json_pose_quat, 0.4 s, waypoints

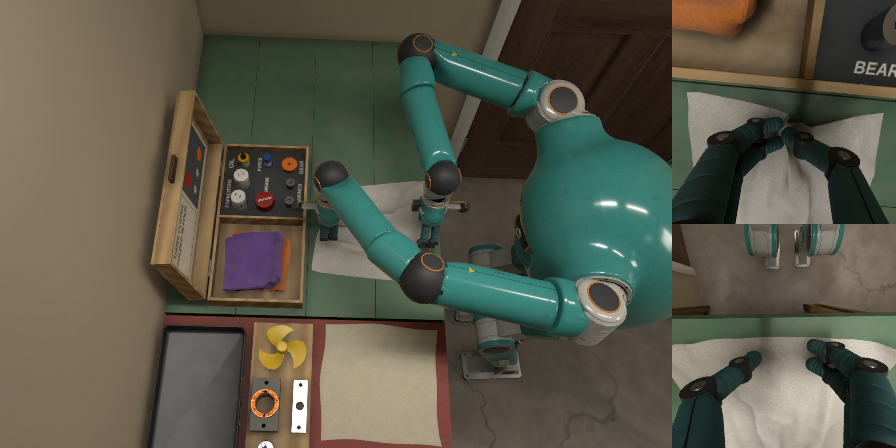R 361 -42 778, 1 2 -100, -4 100 2, 49, tips 0 -33 145, 12 33 146, -12 32 146. L 591 -36 775, 0 2 -100, 4 -100 -2, 0, tips 0 5 142, 12 -9 144, -12 -7 144. Base. Camera 615 608 2126, -3 -44 -90, -100 -2 4
{"right": {"position": [0.361, -0.042, 0.778], "rotation": [0.003, -0.020, 1.000, 0.011], "gripper": 0.049, "thumb": [0.000, -0.033, 0.145], "index": [0.012, 0.033, 0.146], "middle": [-0.012, 0.032, 0.146]}, "left": {"position": [0.591, -0.036, 0.775], "rotation": [0.009, -1.000, -0.019, -0.003], "gripper": 0.000, "thumb": [0.000, 0.005, 0.142], "index": [0.012, -0.009, 0.144], "middle": [-0.012, -0.007, 0.144]}, "base": [0.000, 0.000, 0.000]}

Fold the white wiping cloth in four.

{"right": {"position": [0.361, -0.042, 0.776], "rotation": [0.002, -0.019, 1.000, 0.013], "gripper": 0.050, "thumb": [0.000, -0.034, 0.146], "index": [0.012, 0.033, 0.147]}, "left": {"position": [0.589, -0.036, 0.788], "rotation": [0.009, -1.000, -0.019, -0.001], "thumb": [0.000, -0.019, 0.127], "index": [0.012, 0.012, 0.134], "middle": [-0.012, 0.013, 0.134]}}
